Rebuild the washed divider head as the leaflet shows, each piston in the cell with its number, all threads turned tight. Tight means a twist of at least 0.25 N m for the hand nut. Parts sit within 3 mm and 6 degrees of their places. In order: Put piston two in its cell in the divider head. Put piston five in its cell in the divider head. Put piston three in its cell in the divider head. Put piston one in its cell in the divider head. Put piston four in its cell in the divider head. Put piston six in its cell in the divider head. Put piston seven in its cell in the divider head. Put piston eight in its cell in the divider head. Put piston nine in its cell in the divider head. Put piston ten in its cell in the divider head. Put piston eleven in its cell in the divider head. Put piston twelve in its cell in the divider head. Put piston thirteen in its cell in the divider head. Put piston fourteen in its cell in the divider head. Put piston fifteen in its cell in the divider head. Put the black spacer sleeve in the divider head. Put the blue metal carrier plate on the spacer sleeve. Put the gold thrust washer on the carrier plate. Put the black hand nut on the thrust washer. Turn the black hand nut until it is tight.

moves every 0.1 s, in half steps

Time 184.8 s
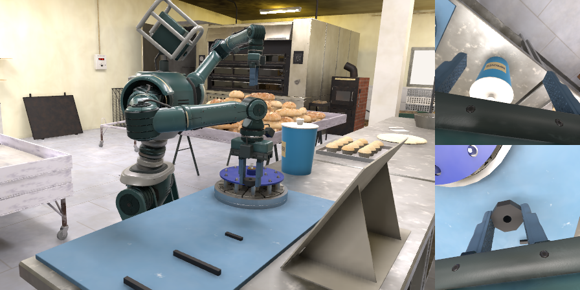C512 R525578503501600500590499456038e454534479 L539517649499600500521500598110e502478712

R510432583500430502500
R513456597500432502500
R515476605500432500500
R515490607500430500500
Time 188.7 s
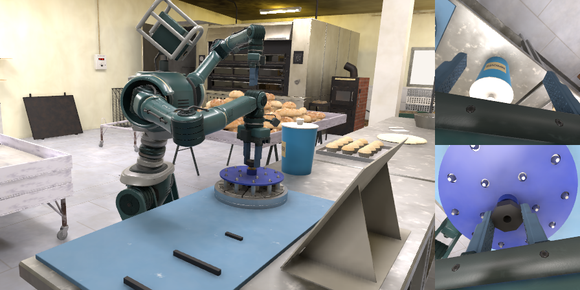C512 R530578544500600500554500416038e481539490 L539517649499600500521500598110e502478712

R504500498502612500500
R504500498502612500500
R504500498502610500500
R504500498502612500500
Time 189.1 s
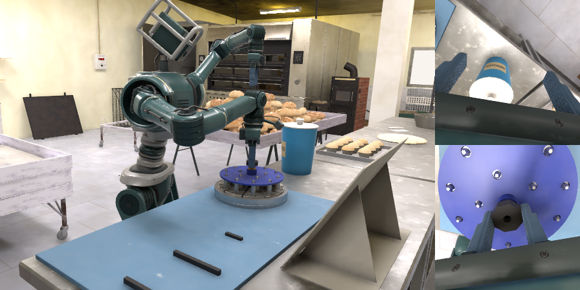C512 R530578544501600499478500403038e481539490 L539517649499600500521500598110e502478712

R504500496502612500500
R504500496502610500500
R504500496502610500500
R504500496504610500500
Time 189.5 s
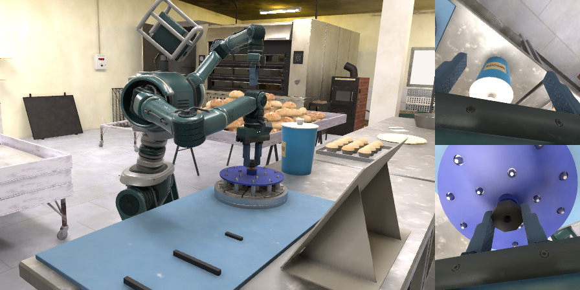C512 R531578545500600499415500447038e482540491 L539517649499600500521500598110e502478712

R502500496504612500500e496496498
R502500494502610500500
R502500494502588500500
R502500494502566500500
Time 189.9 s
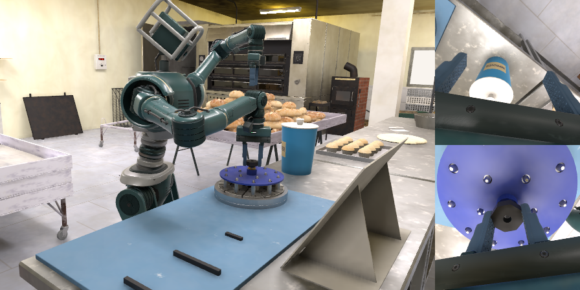C512 R531578545500600500402500518038e482540491 L539517649499600500521500598110e502478712

R502500494502536500500
hold
hold
R500500498
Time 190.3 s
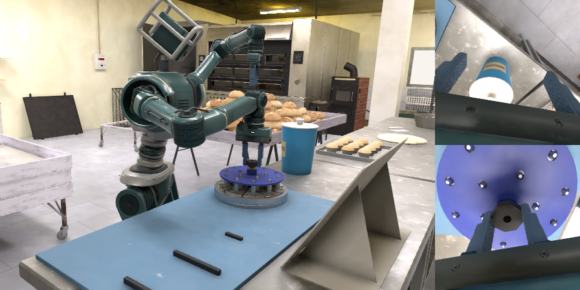C512 R531578545500600500406500533038e481540491 L539517649499600500521500598110e502478712

hold
hold
hold
R500500500500500500500
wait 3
R500500500500500500511
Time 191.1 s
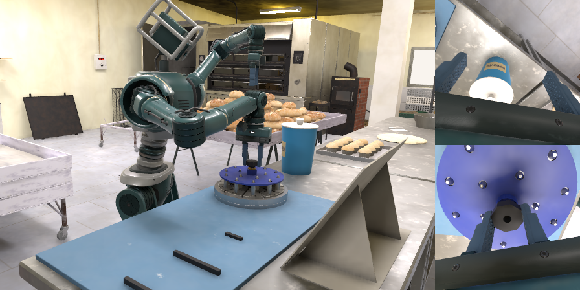C512 R531578545500600500406500534038e482540491 L539517649499600500521500598110e502478712

R500500498500498500500
R500500496500492500500
R500500496500472500500
R500500498500450500500
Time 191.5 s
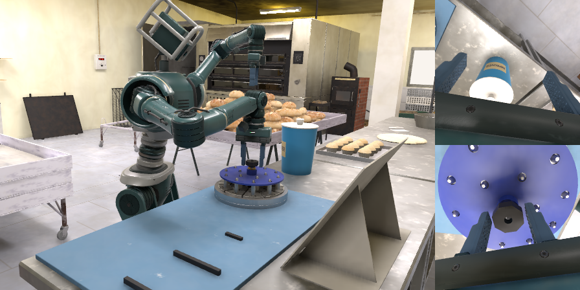C512 R531578544500600500403500525049e481540491 L539517649499600500521500598110e502478712

R500500500500420500500
R500500500500398500500
R500500500500386500500
R500500500500382498500
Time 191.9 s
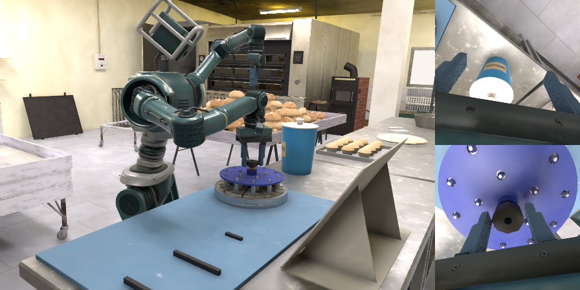C512 R531578544500600500405500470049e481540491 L539517649499600500521500598110e502478712

R500500500500382498500
R500500500500382498500
R500500500500382500500
R500500500500384500500
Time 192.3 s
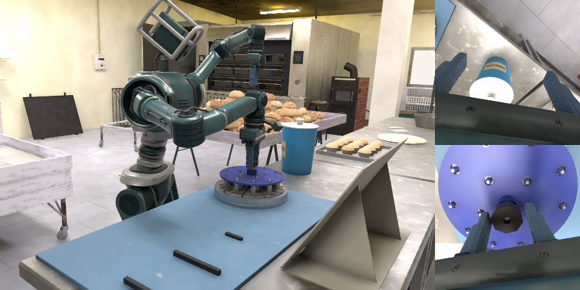C512 R531578544500600500469500405049e481540491 L539517649499600500521500598110e502478712

R500500500500384498500
R500500500500384498500e498494498
R500500500500384498500
R500500500500384498500
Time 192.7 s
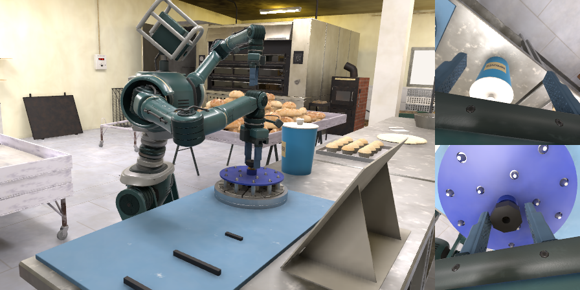C512 R531578544500600500550500413049e481539490 L539517649499600500521500598110e502478712

R500500500500384498500
R500500500498382498500
R500500500498382500500
R502500500500382500500
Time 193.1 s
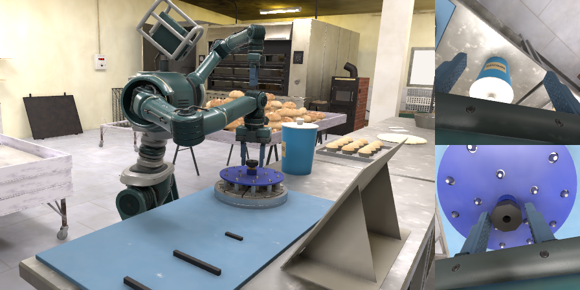C512 R531579544500600500598500479049e481539490 L539517649499600500521500598110e502478712

R502500500500384500500
R500500500500384498500e498492498
R500500500500384498500
R500500500500384500500
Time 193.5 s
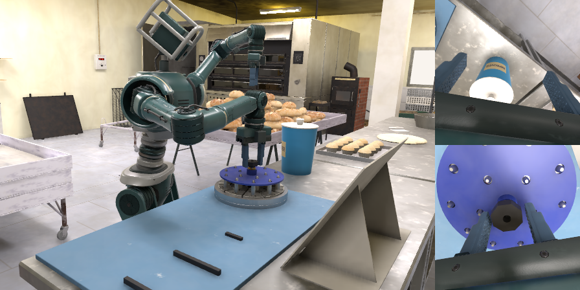C512 R531578544501600500581499558049e481538490 L539517649499600500521500598110e502478712

R500500500500382500500
R500500500500382500500
R498500500500384498500
R498500500500388498500
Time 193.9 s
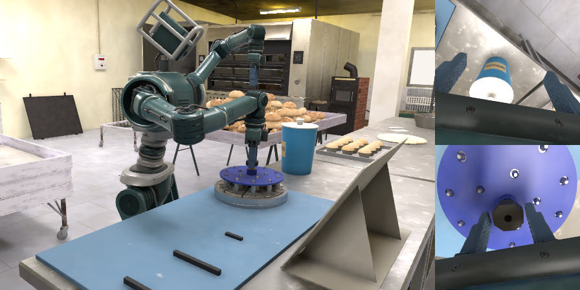C512 R531578544500600501511499599049e481538490 L539517649499600500521500598110e502478712

R500500500498406500500
R502500500498432500460
R500500500500460500460
R500500500500486500460
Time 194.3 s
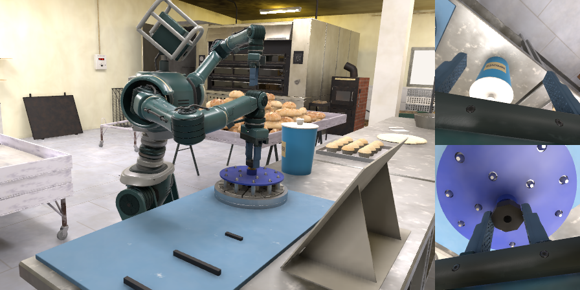C512 R531578544500600500459500591039e481538490 L539517649499600500521500598110e502478712

R500500496500522500490
R500500496500554500490
R500500496500586500490e500494500
R498500496500606502500
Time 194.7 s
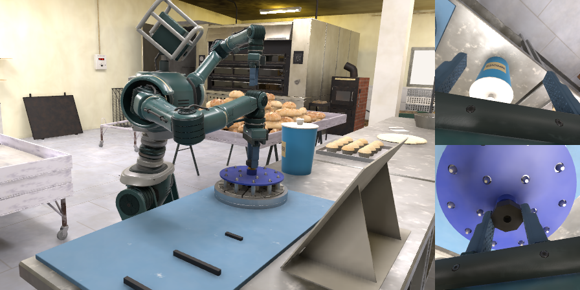C512 R531579544500600500481500598038e481538490 L539517649499600500521500598110e502478712

R498500498500616502500
R498500498500620502500
R500500498500620502500
R500500498500618502500
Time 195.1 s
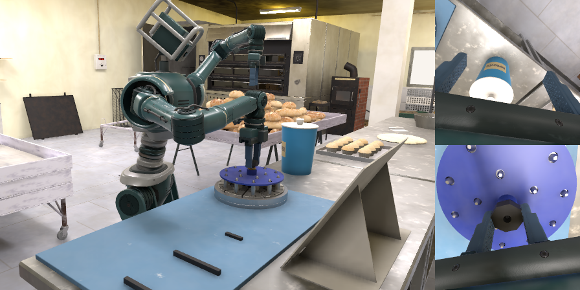C512 R531579544501600500567500574038e481538490 L539517649499600500521500598110e502478712

R500500498502618502500
R500500500502616502500
R500500500502618502500
R500500500500616502500e500498500
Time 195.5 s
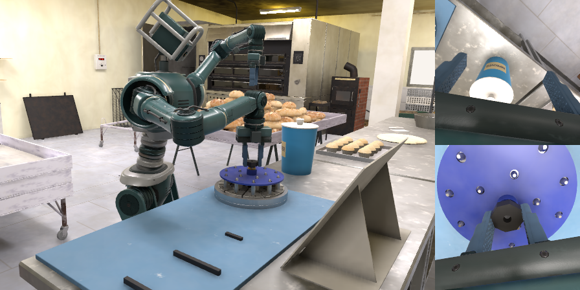C512 R531579544501600500600499499038e481539490 L539517649499600500521500598110e502478712

R502500500502616502500
R502500500502616502500
R502500500502618502500
R502500500502616502500
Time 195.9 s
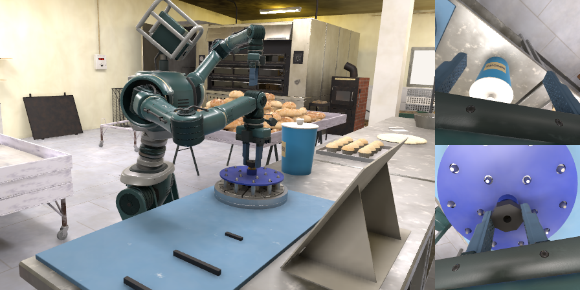C512 R530579544501600499574499433038e481539490 L539517649499600500521500598110e502478712

R504500500502618502500
R504500498504618502500e498498498
R504500498504618500500
R504500498502616500500
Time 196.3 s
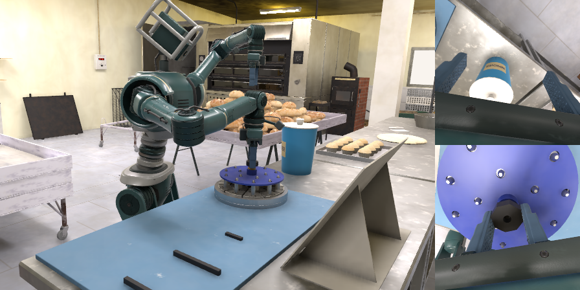C512 R530579544500600499499499400038e481539491 L539517649499600500521500598110e502478712

R504500498502618500500
R504500496502618500500
R504500496502618500500
R504500496500618500500
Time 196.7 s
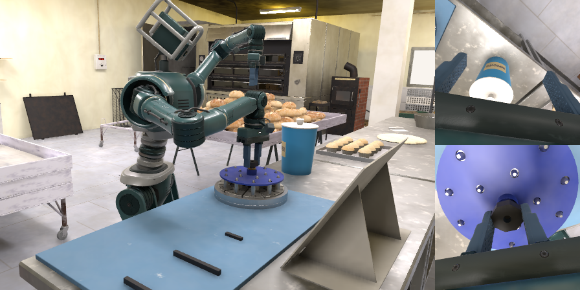C512 R530579545500600500419500442038e481540491 L539517649499600500521500598110e502478712

R504500496500616500500
R502500494500616500500e498494498
R502500494500598500500
R502500494500576500500
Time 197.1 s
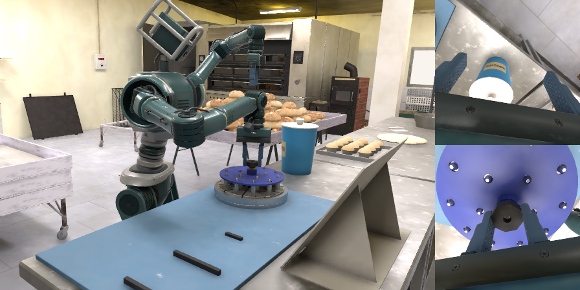C512 R531579545500600500400500509038e481540491 L539518649499600500521500598110e502478712

R502500494500544500500
hold
hold
hold
R500500498
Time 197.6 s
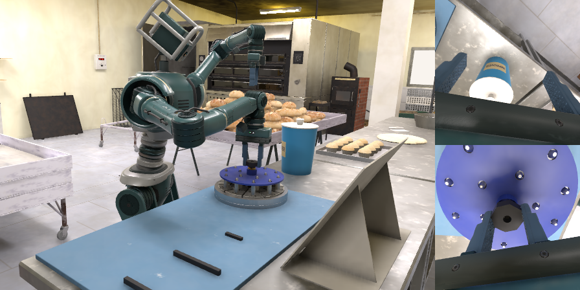C512 R531579545500600500406500535038e481540491 L539517649499600500521500598110e502478712

hold
hold
hold
R500500500500500500500
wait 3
R500500498500496500511
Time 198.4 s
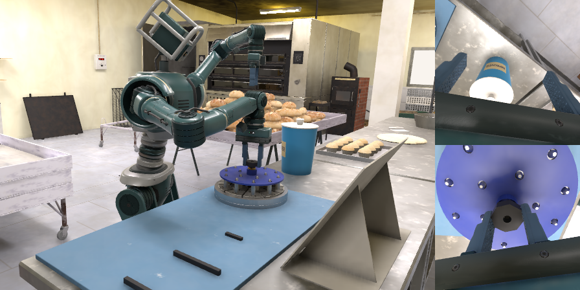C512 R531579545501600500406500535038e482540491 L539517649499600500521500598110e502478712

R500500496500490500500
R500500496500472500500
R500500498500450500500
R500500500500420500500
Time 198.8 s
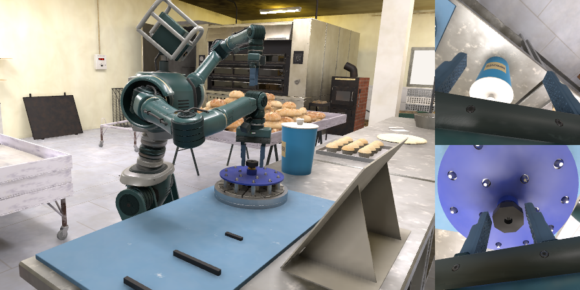C512 R531579544500600500402500521049e481540491 L539517649499600500521500598110e502478712

R500500500500398500500
R500500500500386500500
R500500500500384498500
R500500500500384498500
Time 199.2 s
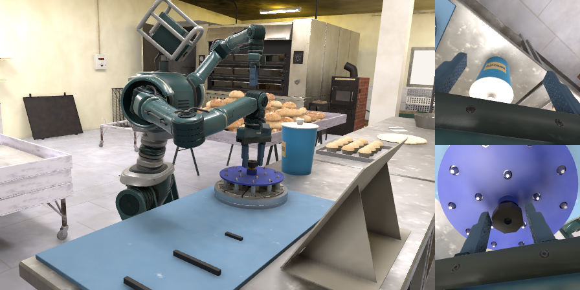C512 R531579544500600500419500442049e481540491 L539517649499600500521500598110e502478712

R500500500500384498500
R500500500498382498500
R500500500498384498500
R500500500500384500500
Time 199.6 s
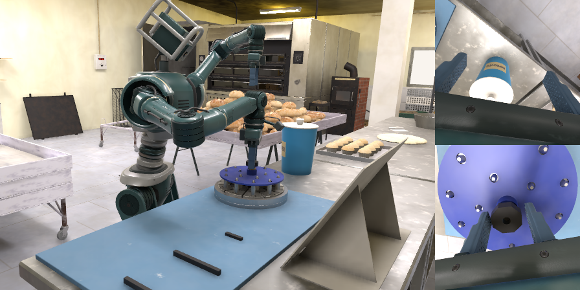C512 R531579544501600500489500401049e481540491 L539517649499600500521500598110e502478712

R500500500500384500500e498494498
R500500500500384500500
R500500500500384498500
R500500500500384498500
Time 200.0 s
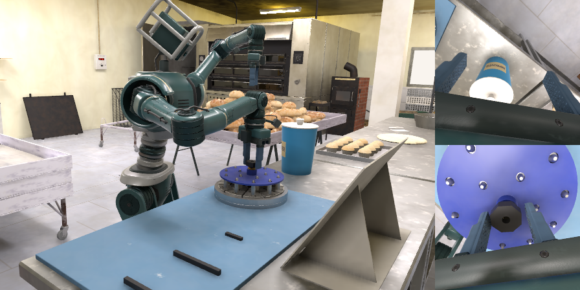C512 R531579544500600500558500419049e481539490 L539517649499600500521500598110e502478712

R500500500500384498500
R500500500500384500500
R500500500500384500500
R500500500500384498500
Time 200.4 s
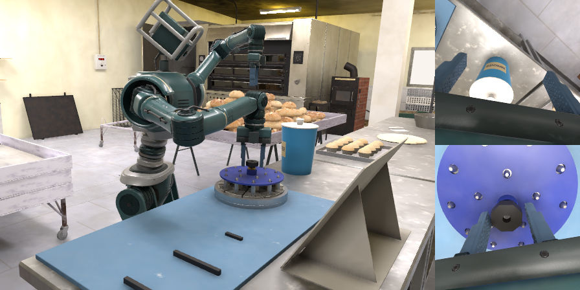C512 R531579544500600500599500489049e481539490 L539517649499600500521500598110e502478712

R500500500500384498500
R500500500500384500500e502490500
R500500500498382500500
R502498500498384498500
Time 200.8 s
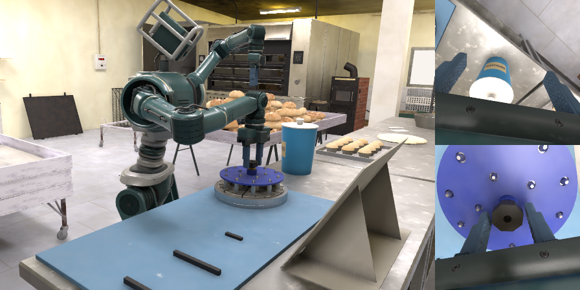C512 R531579544500600500568500574049e481538490 L539517649499600500521500598110e502478712

R500500500500384498500
R500500500500384500500
R500500500500386500500
R500500500500406500500
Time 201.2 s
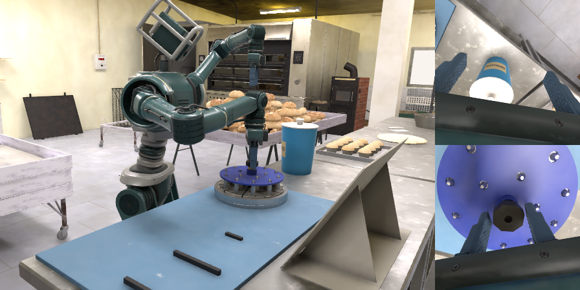C512 R531579544500600500492500600049e481538490 L539517649499600500521500598110e502478712

R500500500500430500460
R500500500500460500460
R500500500500486500460
R500500496500520500490
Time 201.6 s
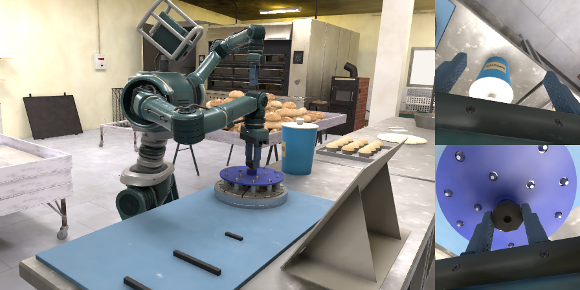C512 R531579544500600501459499591039e481538490 L539517649499600500521500598110e502478712

R500500496500552500490
R500500496498584500490
R500500496500608500500
R500500498500618502500e498498498
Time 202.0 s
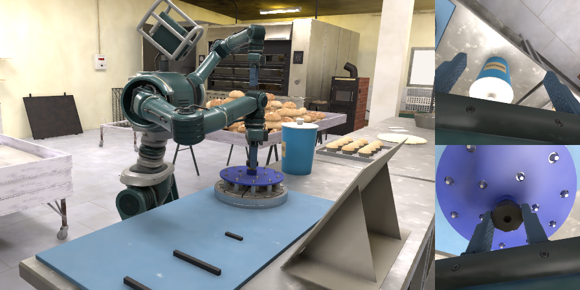C512 R531579544500600501510499599039e481538490 L539517649499600500521500598110e502478712

R500500498500618502500
R500500498500620502500
R500500498500618502500
R500500498500618502500
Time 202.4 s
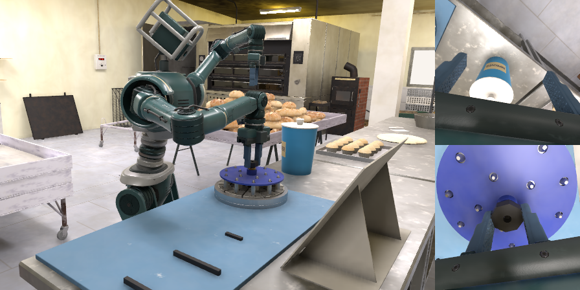C512 R531579544500600501581499558038e481538490 L539517649499600500521500598110e502478712

R500500498500616502500
R500500500500616502500
R502500500500616502500e502496500
R502500500500616502500
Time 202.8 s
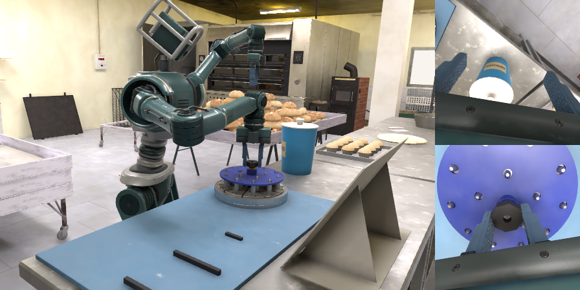C512 R531579544500600500598500479038e481539490 L539517649499600500521500598110e502478712

R502500500500618502500
R502500500500618500500
R502500500502618500500
R504500498502616500500
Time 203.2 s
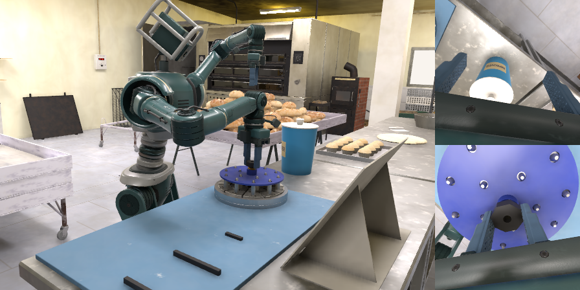C512 R530579544500600500558500419038e481539490 L539517649499600500521500598110e502478712

R504500498502618500500
R504500498502618500500
R504500498502618500500
R504500498502616500500e498496498
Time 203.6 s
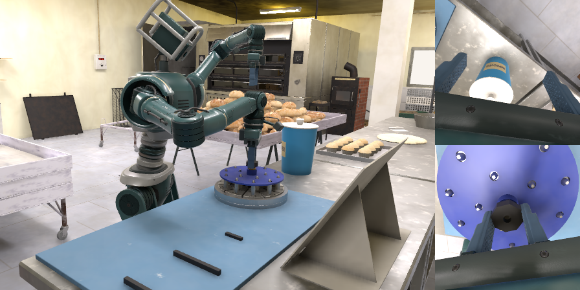C512 R530579544500600500479500402038e481540491 L539517649499600500521500598110e502478712

R504500496502618500500
R504500496502618500500
R504500496500618500500
R502500496500618500500
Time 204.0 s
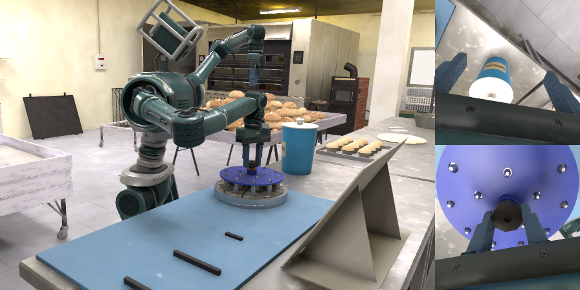C512 R531579545500600500409500460038e481540491 L539517649499600500521500598110e502478712

R502500496500614500500
R502500496500596502500
R502500496500574500500
R502500496500542500500
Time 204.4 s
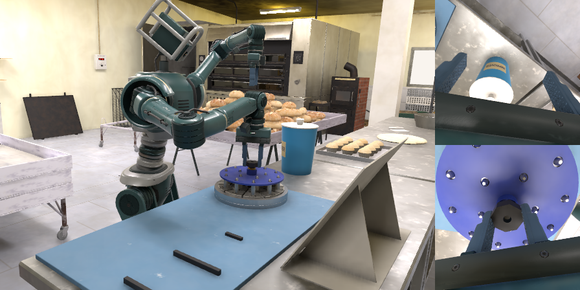C512 R531579545501600500404501527038e481541491 L539517649499600500521500598110e502478712

hold
hold
hold
R500500500
hold
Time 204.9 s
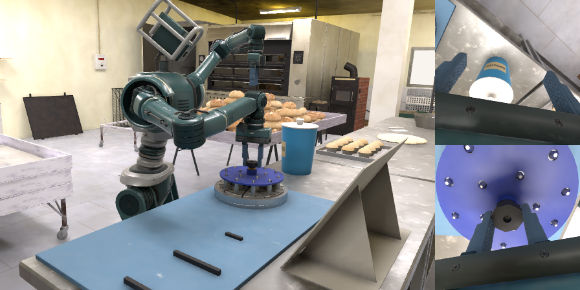C512 R531579545501600500406501534038e482541491 L539517649499600500521500598110e502478712

hold
hold
R500500496500498500511
R500500496500490500500
R500500496502472500500
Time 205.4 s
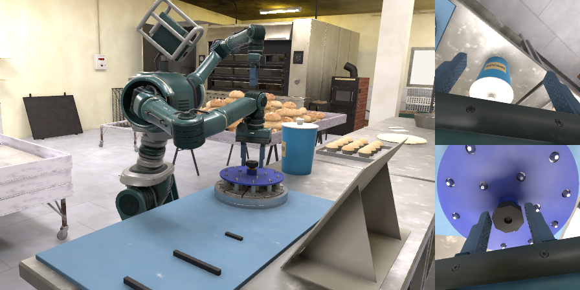C512 R531579544501600500405501531049e481541491 L539517649499600500521500598110e502478712

R500500500500450500500
R500500500500420500500
R500500502500396500500
R500500500500386500500
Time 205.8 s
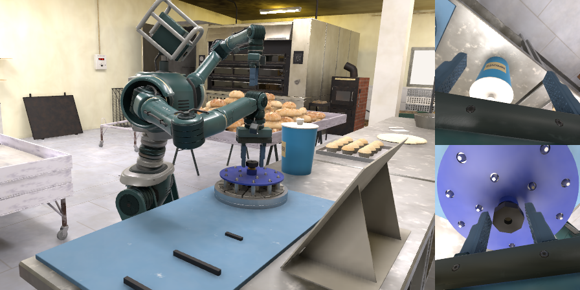C512 R531579544500600500402500479049e481541491 L539517649499600500521500598110e502478712

R500500500500384498500
R500500500500384498500
R500500500500384498500
R500500500498382498500
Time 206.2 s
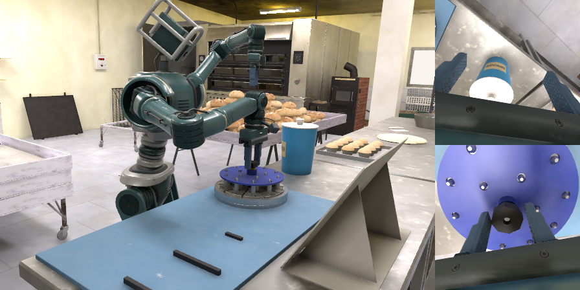C512 R531579544500600501450501413049e481541491 L539517649499600500521500598110e502478712

R500500500498384498500
R500500500500384500500
R500500500500384500500e500488498
R500500500500382500500
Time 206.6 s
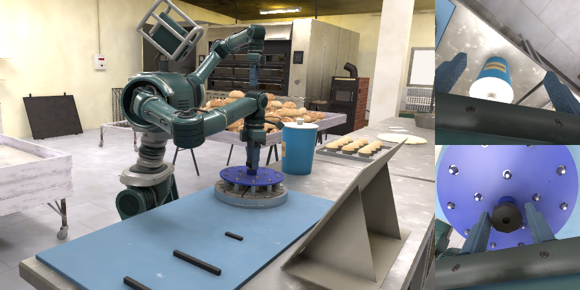C512 R531579544500600500530500405049e481540490 L539517649499600500521500598110e502478712

R500500500500382498500
R500500500500382498500
R500500500500384498500
R500500500500384500500
